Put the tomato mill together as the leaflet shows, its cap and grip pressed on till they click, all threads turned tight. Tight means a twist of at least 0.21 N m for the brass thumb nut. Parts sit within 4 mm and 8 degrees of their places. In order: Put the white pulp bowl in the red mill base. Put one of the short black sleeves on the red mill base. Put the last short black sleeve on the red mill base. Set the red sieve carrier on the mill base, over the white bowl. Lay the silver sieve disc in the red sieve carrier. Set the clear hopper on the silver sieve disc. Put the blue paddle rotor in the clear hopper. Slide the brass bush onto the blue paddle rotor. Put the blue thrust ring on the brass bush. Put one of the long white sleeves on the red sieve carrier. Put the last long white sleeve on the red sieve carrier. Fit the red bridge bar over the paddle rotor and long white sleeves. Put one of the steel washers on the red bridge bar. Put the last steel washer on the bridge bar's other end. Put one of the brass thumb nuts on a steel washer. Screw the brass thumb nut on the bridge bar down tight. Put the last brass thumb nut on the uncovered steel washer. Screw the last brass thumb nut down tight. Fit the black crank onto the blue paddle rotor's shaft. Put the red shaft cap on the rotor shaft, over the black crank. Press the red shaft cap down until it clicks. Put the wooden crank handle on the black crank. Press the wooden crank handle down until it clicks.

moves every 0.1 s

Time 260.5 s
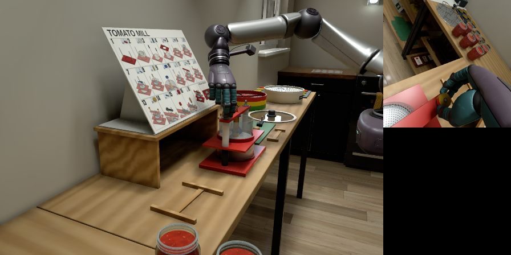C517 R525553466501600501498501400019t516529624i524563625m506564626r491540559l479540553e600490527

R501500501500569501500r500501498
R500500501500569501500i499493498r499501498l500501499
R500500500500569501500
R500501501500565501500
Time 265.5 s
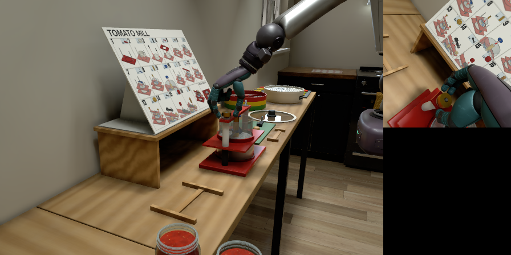C517 R525554466501600501400501502034t515522624i524571626m507572626r490540566l479539560e625452479

R501498502499462501500
R500498502499462501500
R500498501499460501500
R500498500499451500500e482537579
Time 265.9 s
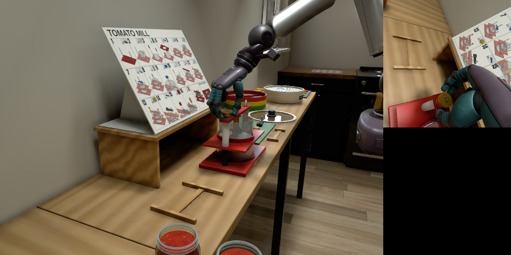C517 R525554466500600502410501457034t515522624i524571626m507572626r490540566l479539560e622457500

R501497501498442500500
R501496501498435500500
R501496502498432500500
R501498502499431500500
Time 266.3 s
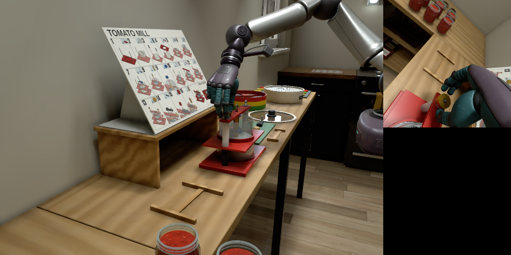C517 R525553466499600501463501407034t515522624i524571626m507572626r490540566l479539560e612475525

R502500502499431500500
R502501501499431499500
R502501501500431499500
R502501501501431499500
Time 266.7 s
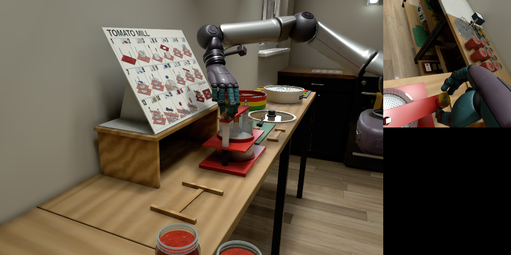C517 R525553466498600500542501409034t515522624i524571626m507572626r490540566l479539560e595494524

R502500500501435499500
R503499500501454498500
hold
hold
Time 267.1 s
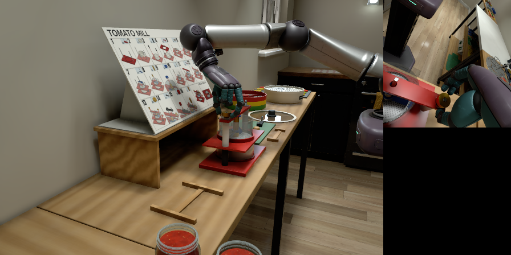C517 R525553466499600500581500441034t515522624i524571626m507572626r490540566l479539560e583501511

R502500501501498499500
hold
hold
hold
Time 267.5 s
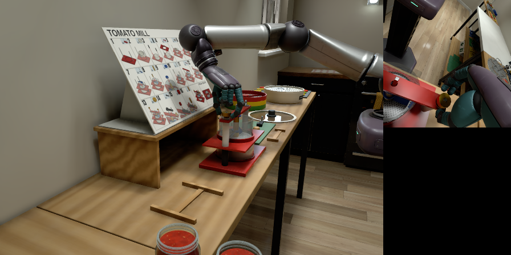C517 R525554466500600500581500442034t515522624i524571626m507572626r490540566l479539560e583501510

Rt500504501i500494500m500494500
hold
Rt500505500i500493500m500494500
Rt500506500i500493500m500494500
